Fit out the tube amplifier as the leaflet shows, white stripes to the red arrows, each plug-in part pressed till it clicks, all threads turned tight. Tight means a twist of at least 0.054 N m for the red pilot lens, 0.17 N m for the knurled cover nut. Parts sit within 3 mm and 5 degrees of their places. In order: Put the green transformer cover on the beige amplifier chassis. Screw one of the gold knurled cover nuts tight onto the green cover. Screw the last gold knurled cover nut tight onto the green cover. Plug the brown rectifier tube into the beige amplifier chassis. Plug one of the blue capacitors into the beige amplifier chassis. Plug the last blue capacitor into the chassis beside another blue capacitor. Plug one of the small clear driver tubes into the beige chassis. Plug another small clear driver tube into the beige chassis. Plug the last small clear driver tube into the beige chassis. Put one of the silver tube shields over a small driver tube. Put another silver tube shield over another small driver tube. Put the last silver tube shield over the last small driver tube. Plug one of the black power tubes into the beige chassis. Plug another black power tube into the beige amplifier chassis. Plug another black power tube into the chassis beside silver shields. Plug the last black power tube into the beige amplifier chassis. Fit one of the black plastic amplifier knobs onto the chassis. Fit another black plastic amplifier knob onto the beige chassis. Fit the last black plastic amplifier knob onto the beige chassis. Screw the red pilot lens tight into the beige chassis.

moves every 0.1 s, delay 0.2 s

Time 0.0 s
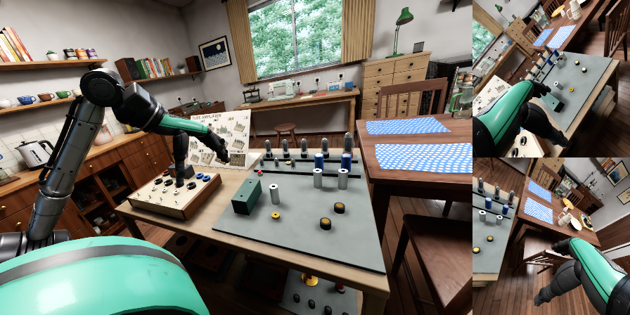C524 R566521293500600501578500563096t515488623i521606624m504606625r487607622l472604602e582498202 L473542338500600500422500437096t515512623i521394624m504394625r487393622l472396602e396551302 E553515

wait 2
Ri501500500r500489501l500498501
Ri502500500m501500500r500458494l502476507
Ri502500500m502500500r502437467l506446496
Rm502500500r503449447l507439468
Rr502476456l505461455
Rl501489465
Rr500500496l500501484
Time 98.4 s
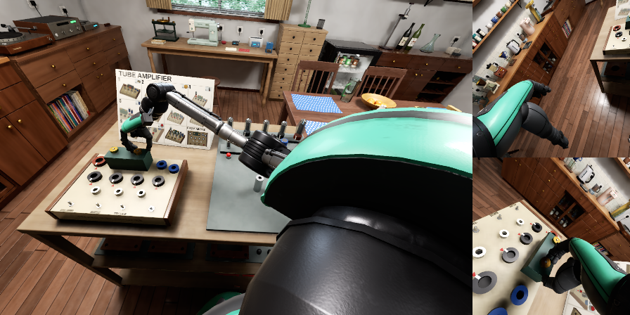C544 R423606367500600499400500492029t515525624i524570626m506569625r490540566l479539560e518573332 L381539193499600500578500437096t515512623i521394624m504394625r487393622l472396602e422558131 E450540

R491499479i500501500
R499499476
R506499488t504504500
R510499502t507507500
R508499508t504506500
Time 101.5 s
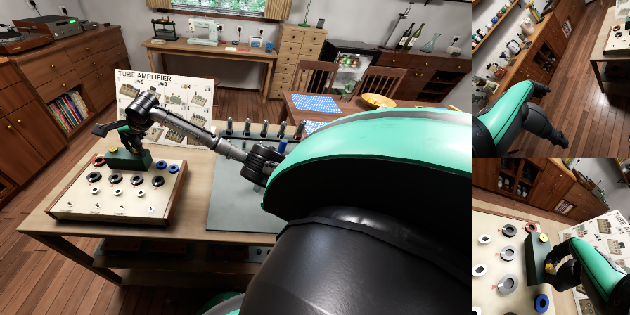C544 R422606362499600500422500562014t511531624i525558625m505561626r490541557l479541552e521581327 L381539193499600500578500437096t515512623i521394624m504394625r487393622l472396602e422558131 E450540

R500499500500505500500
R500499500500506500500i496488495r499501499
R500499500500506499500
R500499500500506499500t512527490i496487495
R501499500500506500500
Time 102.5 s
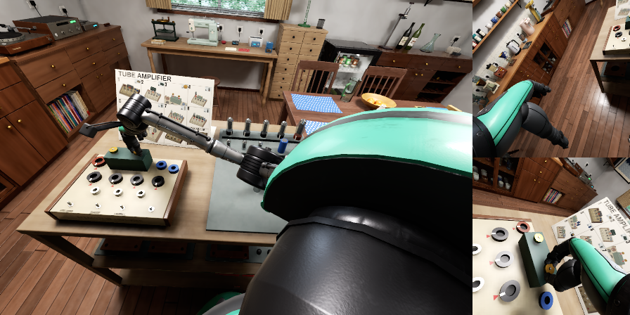C544 R422606362500600500434500575014t512531624i524559625m505561626r489542556l478542551e519581326 L381540193499600500578500437096t515512623i521394624m504394625r487393622l472396602e422558131 E450540

R501500500500506500500
R500500500500499500500
hold
hold
hold
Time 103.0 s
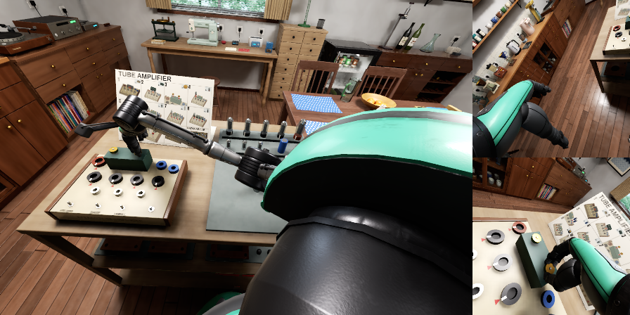C544 R422606362500600501436499577014t514531624i524559625m505561626r490543556l478542551e519581326 L381540193499600500578500437096t515512623i521394624m504394625r487393622l472396602e422558131 E450540

hold
Rt508520493i498490496m500488495
Rt503506499i499497499m500496499
Rt500499500i500501500m500501500
Rt500499500i500502500m500501500
Rt501498500i500502500m500502500
Rt501498500i500502500m500502500
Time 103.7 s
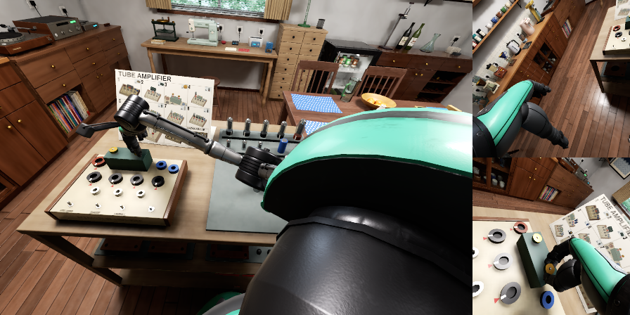C544 R422606362500600501437499577019t513528624i525561625m505563626r490543556l478542551e519581326 L381540193499600500578500437096t515512623i521394624m504394625r487393622l472396602e422558131 E450540

Rt501495500i500507500m500507499r500499502l500499501
Rt501490500i500514500m501511499r500497503l500498504
Rt501486500i499518500m501515499r500497504l500499503
Rt501485500i499517500m501516500r500499506l501499505
hold
Rr500499503l501499504
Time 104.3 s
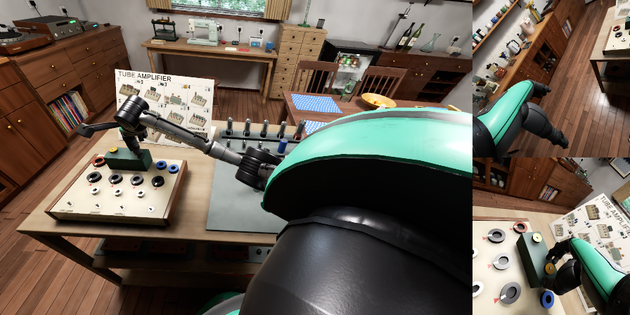C544 R422606362500600500437499578046t514516624i524578625m505577625r490540560l478540554e518581326 L381540193499600500578500437096t515512623i521394624m504394625r487393622l472396602e422558131 E450540

Ri500501500m501501500r500500502
Rr500500502l500500502
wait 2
R501497500r500500501
R501490500
R504484502
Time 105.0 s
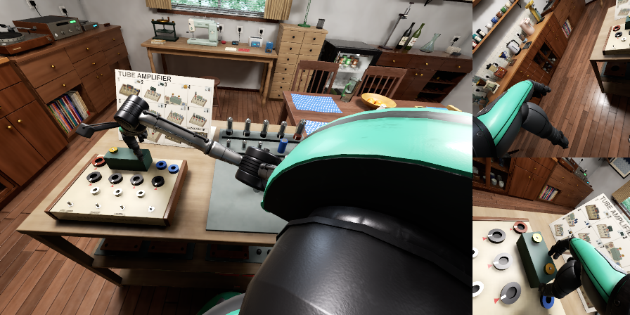C544 R422606362500600500437499578062t515508624i524585625m507585625r490540566l478539559e519581326 L381540193499600500578500437096t515512623i521394624m504394625r487393622l472396602e422558131 E450540

R515480506500502500500
R528480511500504500500
R539483516500504500500
R547485519500504500500
R550488520500505500500
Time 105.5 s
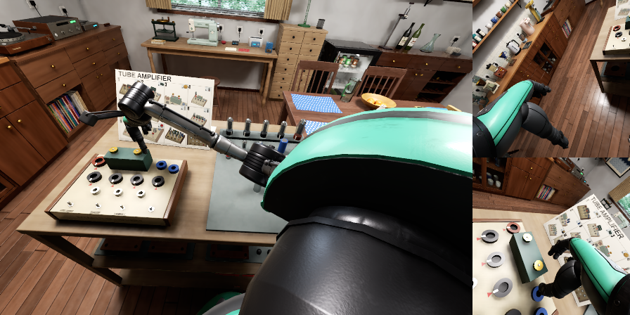C544 R430597365499600501440499580062t515508624i524585625m507585625r490540566l478539559e526579329 L381540193499600500578500437096t515512623i521394624m504394625r487393622l472396602e422558131 E450540

R550490520499505499500
R551492520499505499500
R551493520500505499500
R551493520500505499500e543487499
R551494520500505500500
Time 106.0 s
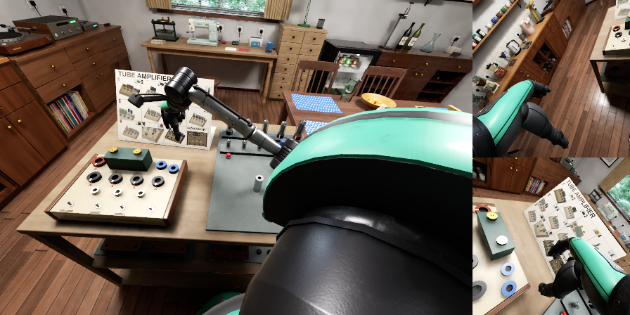C544 R457592376499600500447499585062t515508624i524585625m507585625r490540566l478539559e548576331 L381540193499600500578500437096t515512623i521394624m504394625r487393622l472396602e422558131 E450540

R551495520500505500500
R551495521500505499500
R551496521500505499500
R551497521500505499500
R552498520500505499500
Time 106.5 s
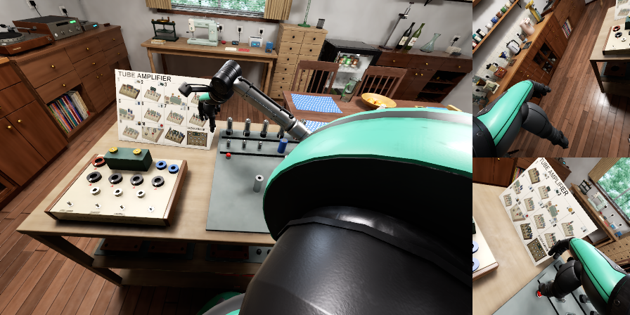C544 R485589388499600501456499590062t515508624i524585625m507585625r490540566l478539559e569570327 L381540193499600500578500437096t515512623i521394624m504394625r487393622l472396602e422558131 E450540

R552498520500505499500
R551499521500506499500
R551499521499506499500
R552500521499505500500
R552501521500505500500
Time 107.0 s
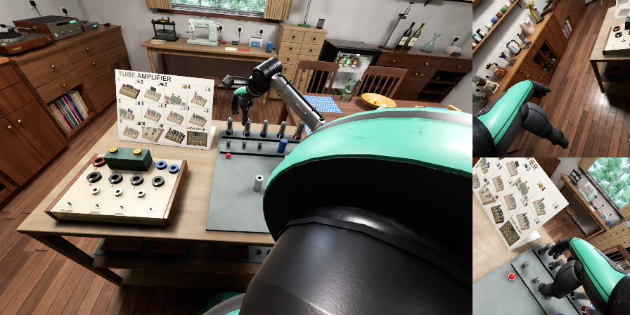C544 R513588399499600500465499594062t515508624i524585625m507585625r490540566l478539559e577573319 L381540193499600500578500437096t515512623i521394624m504394625r487393622l472396602e422558131 E450540

R552501520501506499500
R551501520500506499500
R551502520500505499500
R551503521500505499500
R552504521500505499500
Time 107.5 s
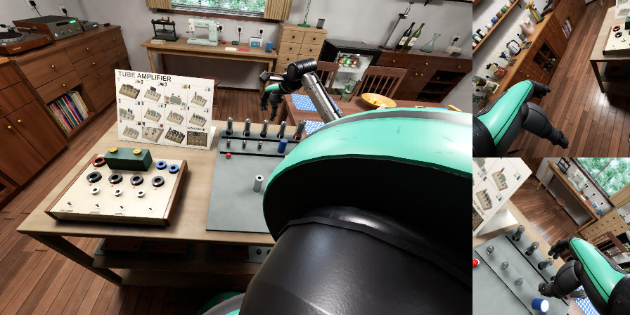C544 R541588410499600500474500597062t515508624i524585625m507585625r490540566l478539559e579573316 L381540193499600500578500437096t515512623i521394624m504394625r487393622l472396602e422558131 E450540

R551504521501506499500
R551506520501506499500e504488506
R549508519501505499500
R543510517500504499500
R535512515500504499500
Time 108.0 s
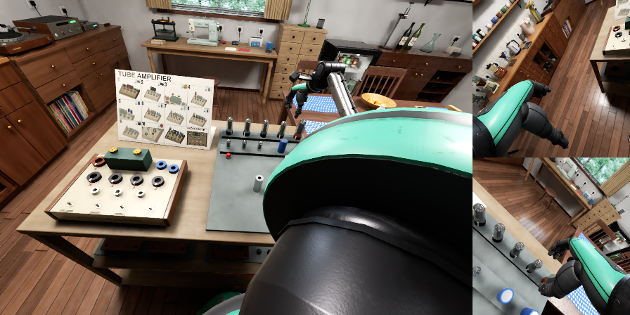C544 R569591422500600500483500599062t515508624i524585625m507585625r490540566l478539559e580568319 L381540193499600500578500437096t515512623i521394624m504394625r487393622l472396602e422558131 E450540

R525513510501503499500
R514512506501502499500
R506508503
hold
hold
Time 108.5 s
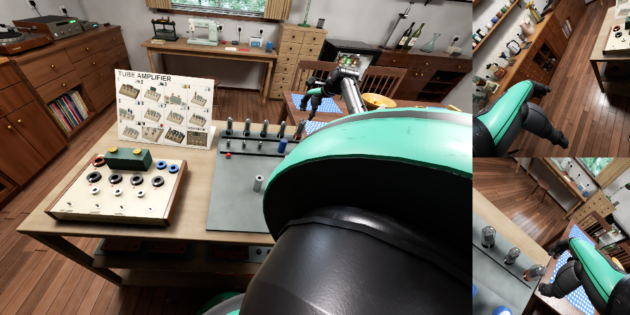C544 R583598427500600500488500599062t515508624i524585625m507585625r490540566l478539559e579564322 L381539193499600500578500437096t515512623i521394624m504394625r487393622l472396602e422558131 E450540

hold
R499504501t500504500i500496500m500497500
R499509503t500506500i500495500m500495500
R499515503i500495500m500495500
R499520502t500505500i500495500m500495500
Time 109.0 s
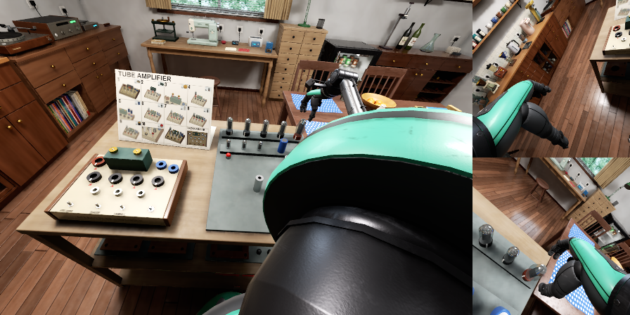C544 R583599428500600500488500599058t515510624i524583625m507583625r490540566l478539559e579565323 L381540193499600500578500437096t515512623i521394624m504394625r487393622l472396602e422558131 E450540

R500523500t500504500i500495500m500495500
R500522500t500504500i500495500m500495500
R501517500t500504500i500495500m500495500
R500511500t500504500i500495500m500495500
R500505500t500504500i500495500m500495500
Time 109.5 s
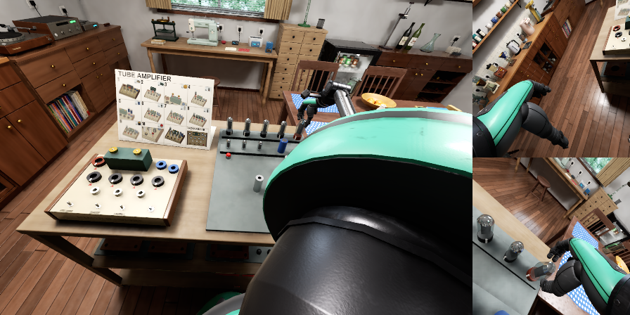C544 R583610429500600500488500599043t515517624i524575625m507575625r490540566l478539559e577568322 L381540193499600500578500437096t515512623i521394624m504394625r487393622l472396602e422558131 E450540

Rt500504500i500495500m500495500
Rt500504500i500495500m500494500
Rt500506499i500498499m500497499
Rt502520495i499492497m499491496r500500498l501500498
Rt503533489i498486495m499486493r500500497
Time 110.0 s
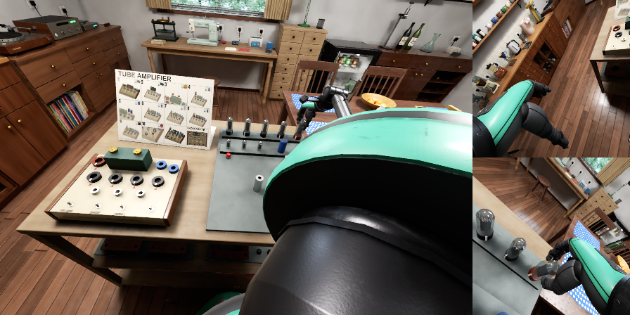C544 R583612429500600500488500599034t515520625i524569626m507569626r490540566l478539559e577568322 L381540193499600500578500437096t515512623i521394624m504394625r487393622l472396602e422558131 E450540

Rt504535487i498484495m499483493l501500497
Rt503535487i498483495m500482493r500500497
Rr500500497l501500498e494505502
Ri498482495l501500498e490508503
R500497500m499481492r500500497l500500498
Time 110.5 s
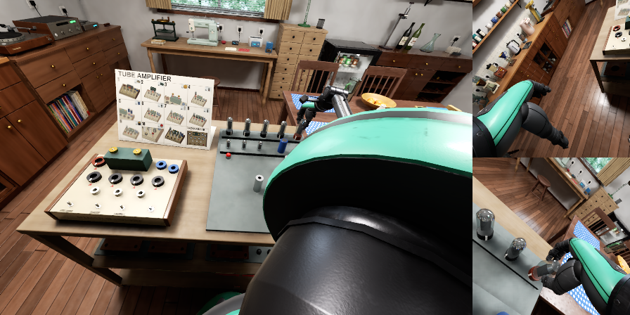C544 R583612429500600500488500599030t515524624i524568625m506569625r490540562l479539556e576569322 L381540193499600500578500437096t515512623i521394624m504394625r487393622l472396602e422558131 E450540

R500493500
R500486500t505534487i497483495r500501497l500500498
R500481500
R499475500500499500500
R497470500500498500500r500501498l500501499
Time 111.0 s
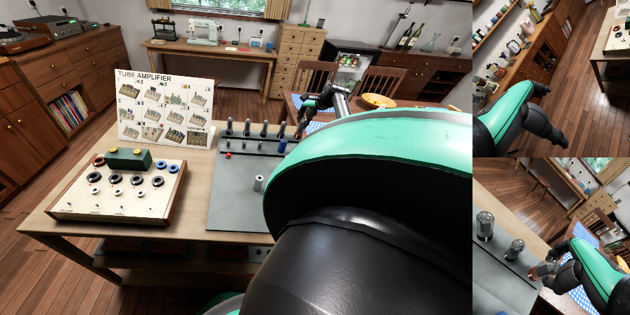C544 R583608429500600500488500599030t514524624i524568625m507569625r490540559l479539553e575569323 L381539193499600500578500437096t515512623i521394624m504394625r487393622l472396602e422558131 E450540

R490463499500497500500
R482458499500496500500
R474457498500495500500r500501499l500501499
R466460497499495501500
R460465497499495501500
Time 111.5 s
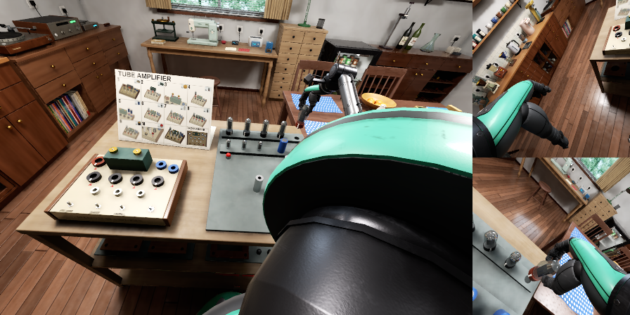C544 R578589429501600501483499599030t515524624i524568625m507569625r490541557l478540552e576564325 L381539193499600500578500437096t515512623i521394624m504394625r487393622l472396602e422558131 E450540

R456469496500495500500
R453473494500495500500
R451477493500495501500
R450481492500495501500
R449484491500495501500
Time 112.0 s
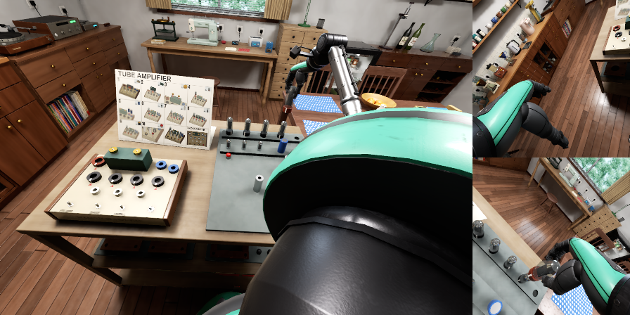C544 R555572426501600500474500597030t515524624i524568625m507569625r490542556l478541551e574559329 L381540193499600500578500437096t515512623i521394624m504394625r487393622l472396602e422558131 E450540

R449486491500495501500
R448487490500496501500t506534487r499501500l500501500
R448489489500495501500
R447491489499495501500
R448493488499495501500
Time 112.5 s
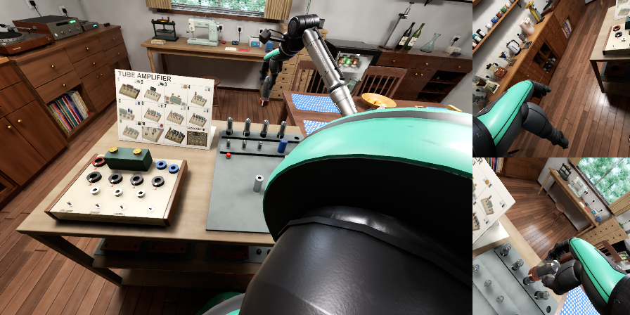C544 R527565420501600500466500594030t515524624i524568625m507569625r490542556l478542551e572553333 L381539193499600500578500437096t515512623i521394624m504394625r487393622l472396602e422558131 E450540

R449495487500495501500
R448497487500495502500
R447497487500495501500
R447498486500495501500
R448499485500495501500
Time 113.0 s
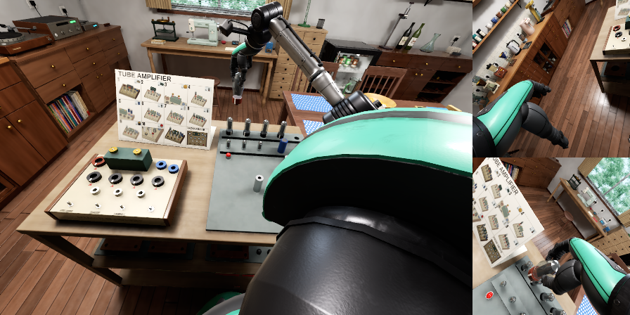C544 R499562413500600499457501591030t516524624i524568625m507569625r490543556l478542551e561551338 L381539193499600500578500437096t515512623i521394624m504394625r487393622l472396602e422558131 E450540

R449500484500496501500
R449501483501496501500
R449502482501495500500
R449503482500495500500
R450504482500495500500
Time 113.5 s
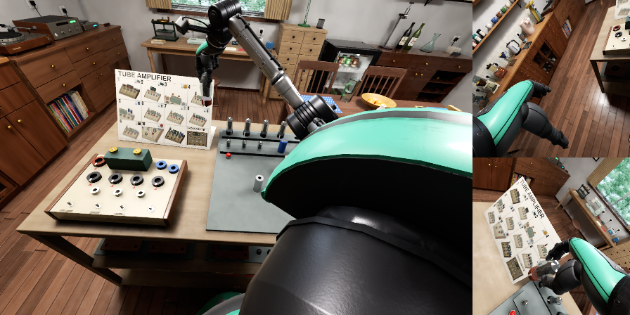C544 R470562405500600500450500587030t516524624i524568625m507569625r490543556l478542551e542555342 L381540193499600500578500437096t515512623i521394624m504394625r487393622l472396602e422558131 E450540

R450506481500495501500
R450507480500495501500
R451507480500495500500
R451508479500495500500
R452509478500496501500
